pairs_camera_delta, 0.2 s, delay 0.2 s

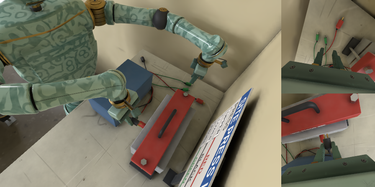R -31 103 610, 26 64 73, -57 71 -42, 22. L 265 -76 783, -11 50 86, -38 77 -51, 28. Base. Camera 742, 3 -54 -84

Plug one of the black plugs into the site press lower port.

R: position x=-3 y=+4 z=-1 rotation rx=-1.8 ry=-1.0 rz=+0.5 grip=-22 | L: position x=+23 y=-1 z=+24 rotation rx=+0.2 ry=+0.5 rz=-0.2 grip=+1
